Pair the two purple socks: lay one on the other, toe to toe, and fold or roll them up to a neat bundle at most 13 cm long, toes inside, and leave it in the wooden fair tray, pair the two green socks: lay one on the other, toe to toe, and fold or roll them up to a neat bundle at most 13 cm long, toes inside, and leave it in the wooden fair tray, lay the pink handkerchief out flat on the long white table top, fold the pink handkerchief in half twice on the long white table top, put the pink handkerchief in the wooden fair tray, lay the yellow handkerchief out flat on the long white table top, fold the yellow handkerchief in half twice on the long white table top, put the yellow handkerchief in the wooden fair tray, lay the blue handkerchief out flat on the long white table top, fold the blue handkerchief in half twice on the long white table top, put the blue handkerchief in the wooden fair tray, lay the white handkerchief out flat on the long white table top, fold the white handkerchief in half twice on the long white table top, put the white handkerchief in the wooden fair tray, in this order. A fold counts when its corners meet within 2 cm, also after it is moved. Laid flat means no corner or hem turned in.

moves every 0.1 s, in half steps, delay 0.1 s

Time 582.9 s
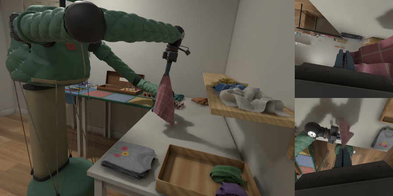C515 R530521479489599510506511401002e450476381 L516577479452531418586500449008e479557634

hold
hold
hold
hold
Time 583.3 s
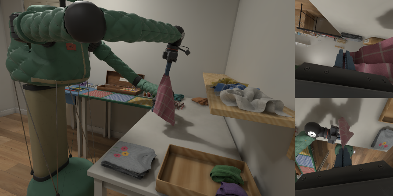C515 R530521479489599510506511401002e450476381 L516577479452531418586500449008e479557634

hold
hold
hold
hold
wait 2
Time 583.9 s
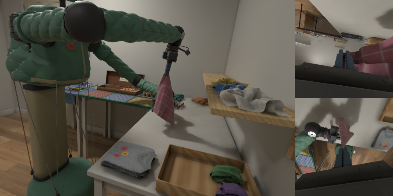C515 R530521479489599510506511401002e450476381 L516577479452531418586500449008e479557634

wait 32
L498498499498500499495
hold
hold
hold
hold
